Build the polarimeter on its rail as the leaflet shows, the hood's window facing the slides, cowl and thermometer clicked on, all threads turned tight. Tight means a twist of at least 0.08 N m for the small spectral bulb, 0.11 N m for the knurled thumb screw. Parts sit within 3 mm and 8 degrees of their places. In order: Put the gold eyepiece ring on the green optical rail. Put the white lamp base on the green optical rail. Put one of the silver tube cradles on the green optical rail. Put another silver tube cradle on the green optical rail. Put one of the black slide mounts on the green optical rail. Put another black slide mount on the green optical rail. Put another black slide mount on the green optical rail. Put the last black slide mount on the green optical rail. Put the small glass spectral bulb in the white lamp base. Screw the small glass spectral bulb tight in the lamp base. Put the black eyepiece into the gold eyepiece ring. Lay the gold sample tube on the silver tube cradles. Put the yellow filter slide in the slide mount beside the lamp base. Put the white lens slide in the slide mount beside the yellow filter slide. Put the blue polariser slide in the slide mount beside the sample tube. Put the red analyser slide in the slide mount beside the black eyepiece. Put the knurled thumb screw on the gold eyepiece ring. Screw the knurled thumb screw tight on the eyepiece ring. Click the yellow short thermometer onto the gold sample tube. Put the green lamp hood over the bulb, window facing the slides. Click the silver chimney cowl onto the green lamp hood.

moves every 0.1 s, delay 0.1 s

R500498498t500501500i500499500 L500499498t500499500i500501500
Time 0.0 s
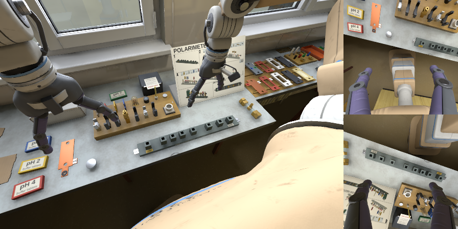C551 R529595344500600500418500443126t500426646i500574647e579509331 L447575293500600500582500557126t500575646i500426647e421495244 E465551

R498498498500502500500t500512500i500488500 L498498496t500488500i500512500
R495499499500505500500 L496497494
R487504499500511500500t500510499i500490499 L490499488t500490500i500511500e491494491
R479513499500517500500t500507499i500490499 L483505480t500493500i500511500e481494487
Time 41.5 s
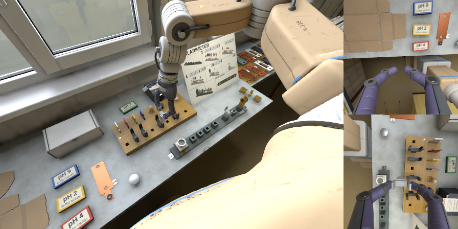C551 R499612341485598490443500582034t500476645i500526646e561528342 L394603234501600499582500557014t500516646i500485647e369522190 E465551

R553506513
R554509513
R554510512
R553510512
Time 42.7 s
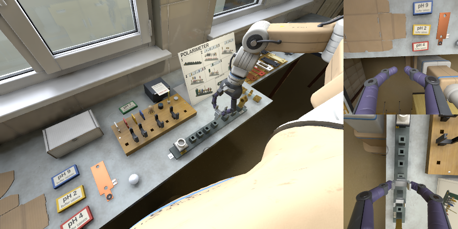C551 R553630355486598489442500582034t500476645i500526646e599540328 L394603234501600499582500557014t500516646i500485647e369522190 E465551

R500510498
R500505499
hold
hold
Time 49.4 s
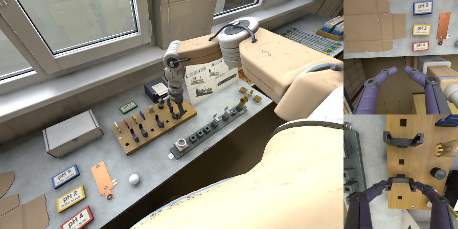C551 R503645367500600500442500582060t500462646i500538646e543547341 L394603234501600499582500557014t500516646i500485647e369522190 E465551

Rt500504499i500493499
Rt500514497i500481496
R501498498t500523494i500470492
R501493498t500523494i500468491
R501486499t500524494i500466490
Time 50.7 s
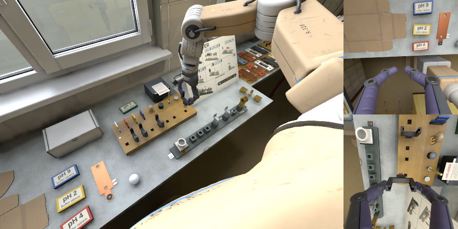C551 R521619368500600501442499581056t500464645i500536646e564529341 L394603234501600499582500557014t500516646i500485647e369522190 E465551

R556484504
R557485505
R556489505
R558492505
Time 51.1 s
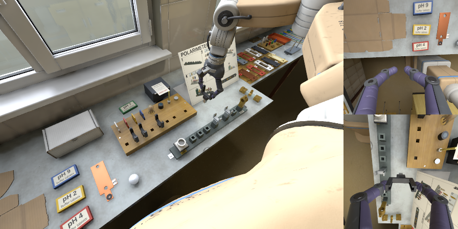C551 R548613371499600500442499581056t500464645i500536646e583528336 L394602234501600499582500557014t500516646i500485647e369522190 E465551

R557495505
R556499505500501499500
R555507504
R551516504
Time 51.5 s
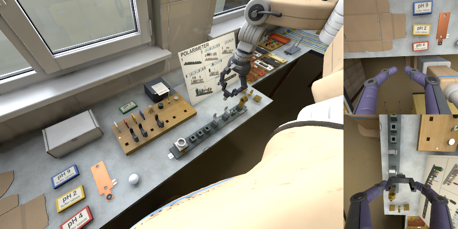C551 R569613373499600500443500582056t500464645i500536646e596531329 L394602234501600499582500557014t500516646i500485647e369522190 E465551

R540527503
R527535502
R515534500
R505526499
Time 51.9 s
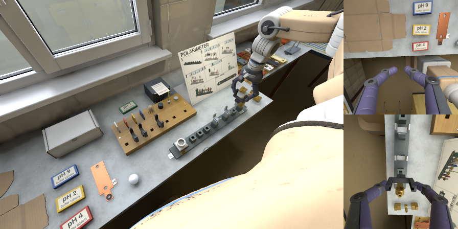C551 R582629374500600500443500582056t500464645i500536646e598537328 L394602234501600499582500557014t500516646i500485647e369522190 E465551

R500517498
R499511498500500500500
hold
R500500499
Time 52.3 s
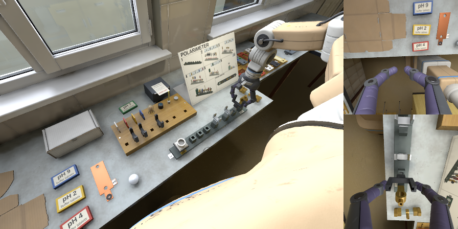C551 R582633374500600500443500582056t500464645i500536646e597539329 L394602234501600499582500557014t500516646i500485647e369522190 E465551

hold
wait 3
R498498498
R498497498
hold
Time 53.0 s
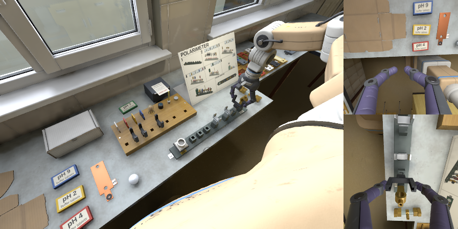C551 R581633374500600500443500582056t500464645i500536646e597539329 L394602234501600499582500557014t500516646i500485647e369522190 E465551

hold
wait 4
R500500499501500501500
R501503500502500501500
R501504500
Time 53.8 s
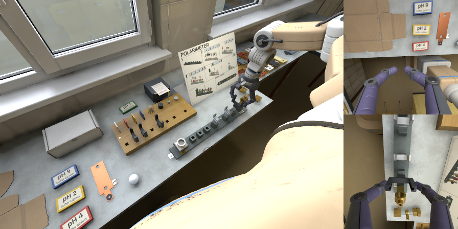C551 R581634375499600500443499582056t500464645i500536646e598539329 L394602234501600499582500557014t500516646i500485647e369522190 E465551

R501505499
R500508499
R500511498
R499512498
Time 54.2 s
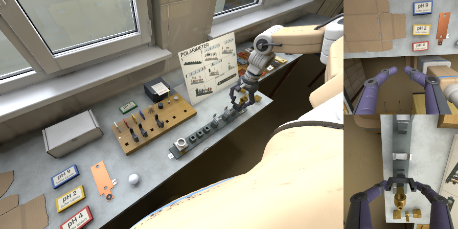C551 R582637375499600501443499582056t500464645i500536646e597540329 L394602234501600499582500557014t500516646i500485647e369522190 E465551

R500511498
R500506499
R500501499
hold
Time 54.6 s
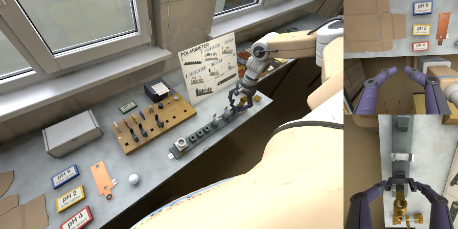C551 R582641375499600501443499582056t500464645i500536646e596542330 L394602234501600499582500557014t500516646i500485647e369522190 E465551

hold
Rt500518497i500474494
R500498498t500506499i500491499
Rt500499500i500501500
R500498498t500497500i500503500
R500494499t500495500i500504500
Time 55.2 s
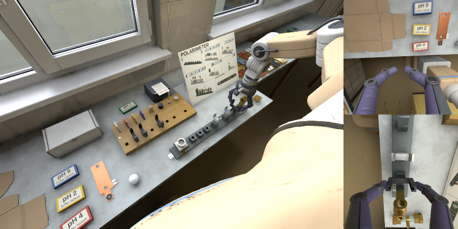C551 R582641375499600501443499582059t500462646i500538646e596541330 L394602234501600499582500557014t500516646i500485647e369522190 E465551

R499487499t500490500i500509500
R496477498t500493500i500507500
R490469496i500504500
R475468493
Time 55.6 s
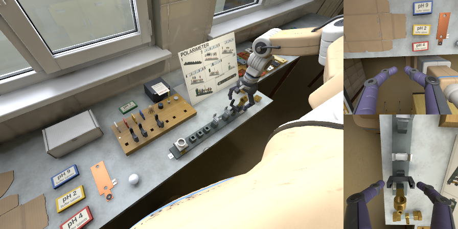C551 R581635375499600501443498582075t500454646i500546646e598539328 L394602234501600499582500557014t500516646i500485647e369522190 E465551

R461473490
R451478488
R448481487
R447483487
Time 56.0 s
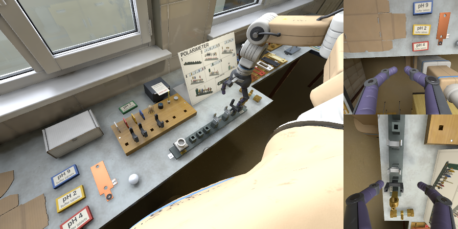C551 R564625371499600502443498582076t500454646i500546646e594536331 L394602234501600499582500557014t500516646i500485647e369522190 E465551

R446484486499500500500e470487516
R446487486e466485516
R446490487e461485515
R446496487e457491514
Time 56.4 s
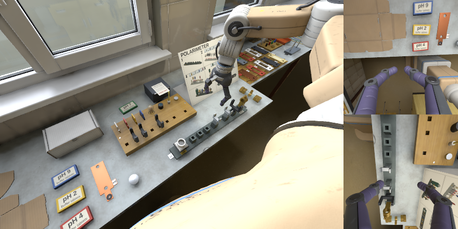C551 R542620366500600501443499582076t500454646i500546646e581531337 L394603234501600499582500557014t500516646i500485647e369522190 E465551

R446501487e455495512
R446508486
R448513487
R449516487
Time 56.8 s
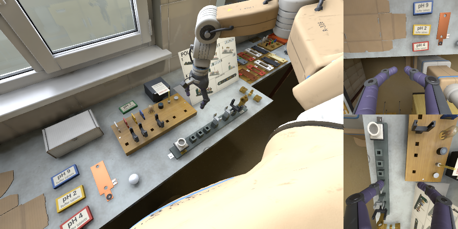C551 R519621361500600501443499582076t500454646i500546646e562530342 L394602234501600499582500557014t500516646i500485647e369522190 E465551

R449519487499500501500
R450519488
R451519488
R455520489
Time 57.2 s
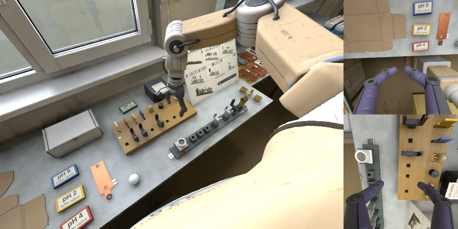C551 R497629356500600500443500582076t500454646i500546646e541536341 L394602234501600499582500557014t500516646i500485647e369522190 E465551

R461521490
R477521494
R492521497
R500517499
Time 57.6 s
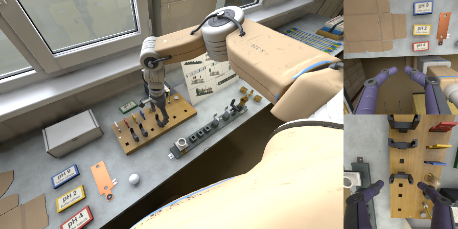C551 R484640353500600500443500582076t500454646i500546646e529544338 L394602234501600499582500557014t500516646i500485647e370522190 E465551

R502511500
R502505500
R502501500500500500500
hold
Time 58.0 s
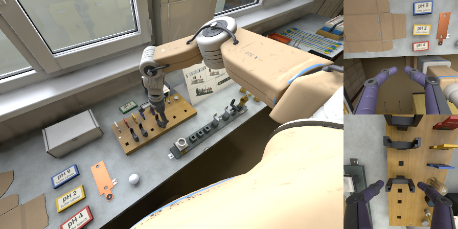C551 R483643353500600500443500582076t500454646i500546646e528546337 L394602234501600499582500557014t500516646i500485647e370522189 E465551

hold
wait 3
R503499500
hold
hold
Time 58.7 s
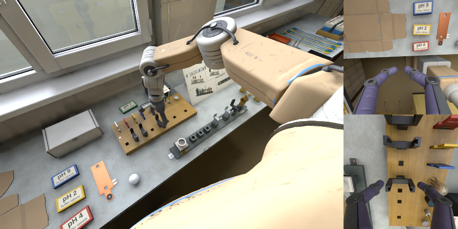C551 R484644353500600500443500582076t500454646i500546646e529546337 L394602234501600499582500557014t500516646i500485647e370522190 E465551

hold
R503500499t500506500i500494500
R504501500
R504501500t500505500
Rt500505500i500495500
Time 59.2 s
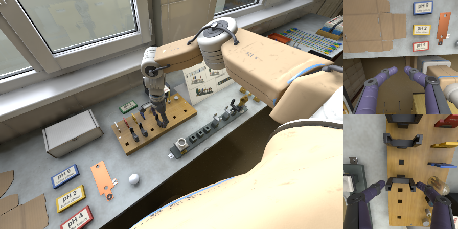C551 R485644354500600500443500582065t500459646i500541646e529547338 L394602234501600499582500557014t500516646i500485647e370522190 E465551

Rt500505500i500495500
Rt500505500i500495500
Rt500501500i500499500
Rt500508499i500486498
Rt500517496i500474494
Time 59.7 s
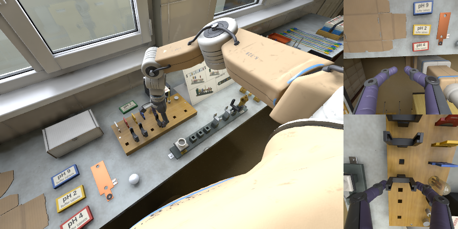C551 R485644354500600500443500582056t500464646i500536646e529547338 L394602234501600499582500557014t500516646i500485647e370522189 E465551

R501498499t500523494i500466490
R501493499i500468491
R501487499t500524494i500466490
R502477499
R505470499
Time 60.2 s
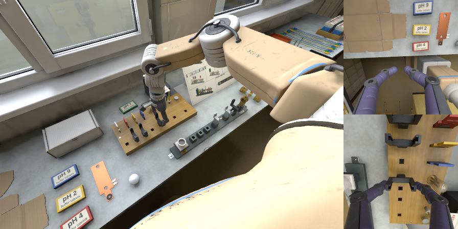C551 R485639353500600500443500582056t500464645i500536646e530544338 L394602234501600499582500557014t500516646i500485647e370522189 E465551

R518469497
R534473495500500499500e532479508
R547481494
R555490494
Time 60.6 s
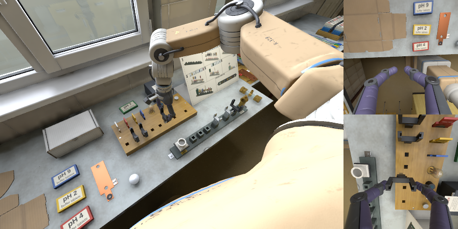C551 R497630352500600501443500582056t500464645i500536646e544536342 L394603234501600499582500557014t500516646i500485647e370522190 E465551

R558496493
R558496493
R558495492
R558495492
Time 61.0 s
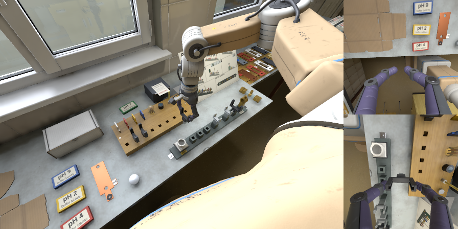C551 R521628349500600500443500582056t500464645i500536646e569536341 L394603234501600499582500557014t500516646i500485647e369523190 E465551

R554496493
R548498494
R534506495
R518513497500500500500
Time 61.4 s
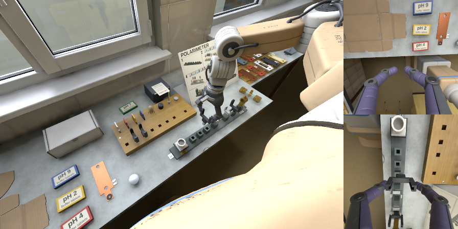C551 R540628347500600500443500582056t500464645i500536646e587537335 L394603234501600499582500557014t500516646i500485647e369523190 E465551

R508514498e502503498
R502510499
R500505499
hold
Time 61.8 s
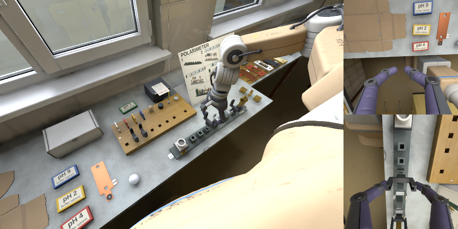C551 R542634347500600500443500582056t500464645i500536646e588538335 L394603234501600499582500557014t500516646i500485647e369522190 E465551

hold
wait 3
R498498499
hold
hold
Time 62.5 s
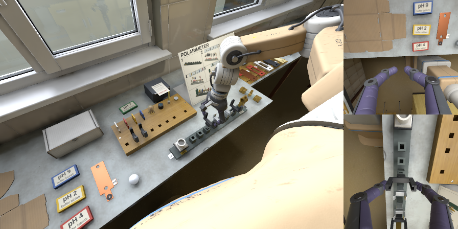C551 R541634347500600500443500582056t500464645i500536646e587538335 L394603234501600499582500557014t500516646i500485647e369522190 E465551

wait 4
R502500499
R504502499
R503504499499500500500
R502506499
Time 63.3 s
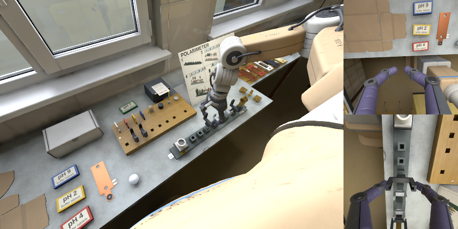C551 R542634347500600500443500582056t500464645i500536646e587539335 L394603234501600499582500557014t500516646i500485647e369522190 E465551

R500509499
R501511499
R501512499
R501512499
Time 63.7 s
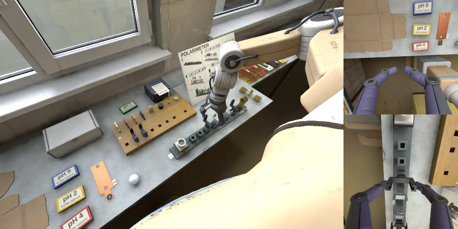C551 R542640347500600499442501582056t500464645i500537646e586541336 L394603234501600499582500557014t500516646i500485647e369522190 E465551

R500507498
hold
hold
hold
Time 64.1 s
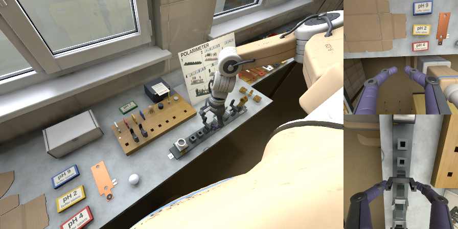C551 R542642347500600499443500582057t500464646i500537646e586542336 L394603234501600499582500557014t500516646i500485647e369522190 E465551

Rt500512498i500482497
Rt500499500i500499500
R501498499t500498500i500502500
Rt500496500i500504500
R500494499t500491500i500508500
R499488499t500491500i500508500
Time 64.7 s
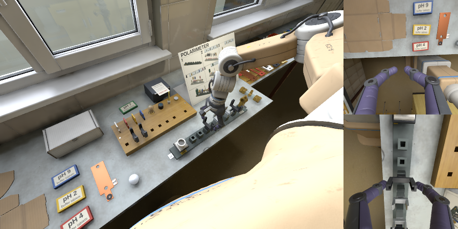C551 R542640347500600499443501582070t500457646i500543646e586542336 L394603234501600499582500557014t500516646i500485647e369522190 E465551

R497478499t500494500i500505500
R491471498i500501500
R476473497
R460480495500500500500e465488514
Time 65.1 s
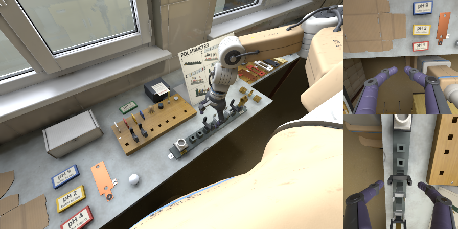C551 R535630346499600499443500582077t500453646i500546646e584538337 L394603234501600499582500557014t500516646i500485647e369522190 E465551

R450487495
R447491494
R446495493
R447497494
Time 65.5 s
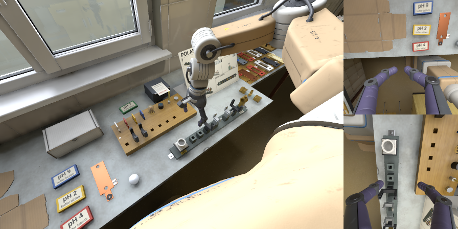C551 R513627344500600499443501582077t500453646i500546646e564535342 L394603234501600499582500557014t500516646i500485647e369522190 E465551

R445500494
R446503494e444502497
R447505494
R449508495
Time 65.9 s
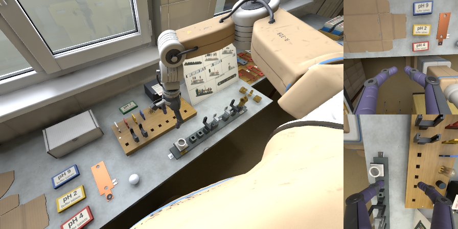C551 R493629343500600499443501582077t500453646i500546646e541536341 L394603234501600499582500557014t500516646i500485647e369523190 E465551

R449511494
R450512495
R455514495
R462516496
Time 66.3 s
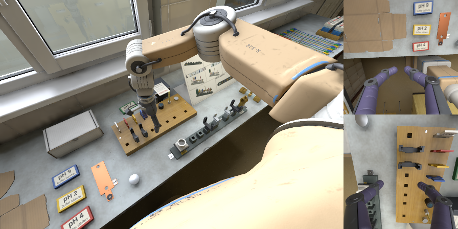C551 R470636340500600499443501582077t500453646i500546646e520542334 L394603234501600499582500557014t500516646i500485647e370523190 E465551

R477518498
R492519500
R501516500
R503511500501500500500
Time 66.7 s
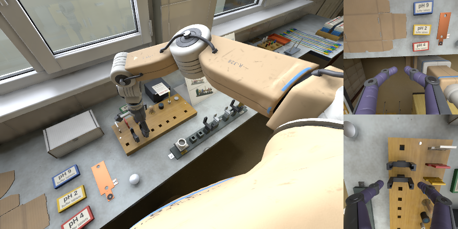C551 R465643340500600499443501582077t500453646i500546646e512548328 L394603234501600499582500557014t500516646i500485647e370522190 E465551

R502505500
hold
hold
hold
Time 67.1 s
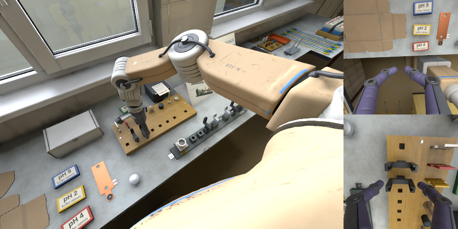C551 R465644340500600500443500582077t500453646i500546646e512549328 L394603234501600499582500557014t500516646i500485647e370523190 E465551

hold
hold
hold
R504499499
hold
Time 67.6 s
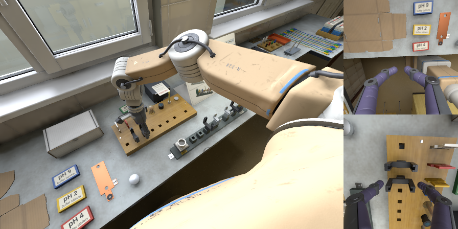C551 R466645340500600500443500582077t500453646i500546646e512549328 L394603234501600499582500557014t500516646i500485647e370523190 E465551

hold
hold
R503500500t500506500i500495500
R504502501
Rt500505500i500495500
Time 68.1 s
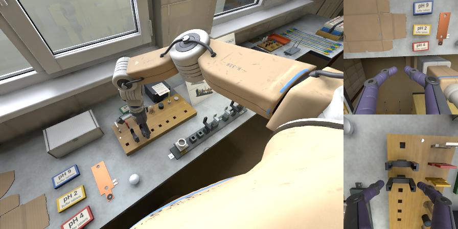C551 R466645341500600500443500582068t500458646i500542646e512549328 L394603234501600499582500557014t500516646i500485647e370523190 E465551

Rt500505500i500495500
R503499499t500505500i500495500
Rt500505500i500495500
Rt500505500i500500501
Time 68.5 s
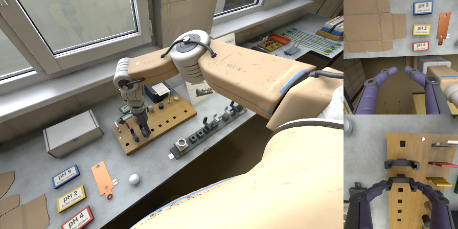C551 R467645341500600500443500582060t500464646i500540647e513550328 L394603234501600499582500557014t500516646i500485647e370523190 E465551

Ri500493500
Rt500512498i500479496
R502498500t500520495i500466491
R502493499t500522494i500466490
R502487499t500524494i500466490
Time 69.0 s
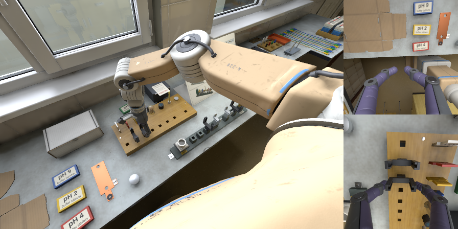C551 R467644341500600500443500582056t500464646i500536646e513549329 L394603234501600499582500557014t500516646i500485647e370523190 E465551

R502479499e501484503
R505472499
R519471499
R535473500
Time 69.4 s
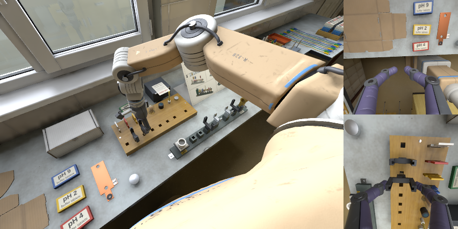C551 R470634341500600500443500582056t500464646i500537646e518541333 L394603234501600499582500557014t500516646i500485647e370522190 E465551

R547478500
R554481499500500500500
R556485499
R557487499e551490510
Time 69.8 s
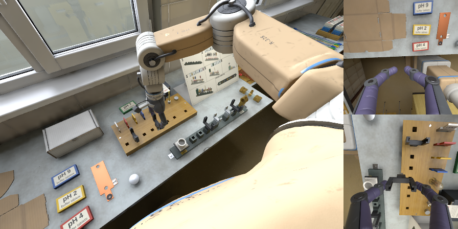C551 R490626340499600501443499582056t500464646i500537646e539536341 L394602234501600499582500557014t500516646i500485647e369522189 E465551

R557491499e550490506
R558495499e550489502
R557499499e551493499
R557502499e551498495
